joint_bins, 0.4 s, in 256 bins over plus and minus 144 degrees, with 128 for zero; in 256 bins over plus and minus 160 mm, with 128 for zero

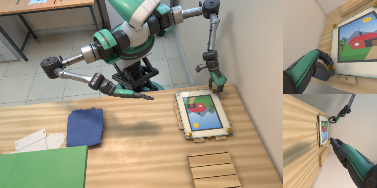R joints 108 103 -79 133 -75 41 110, 497 -293 191, 76 -12 -64, 17 99 2, 30, tips 55 104 74, 27 144 97, 5 153 102, -18 145 97, -40 123 85. L joints 132 55 -124 111 64 -54 65, 590 214 38, -1 2 -100, -100 1 1, 16, tips 18 -31 124, 24 -61 125, 5 -63 125, -9 -40 59, -21 -40 54. Torso joints 136. Base. Camera 877 -461 922, -49 28 -82, 58 82 -6

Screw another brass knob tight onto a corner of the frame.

128 128 128 128 128 128 128 80 128 128 128 128 128 128 128 128 128 128 128 128 128 128 128 123 132 133 120 156 136 74 2 127 128 128 128 128 128 128 128 128 128 128 127 128 127 126 127 128 128 128
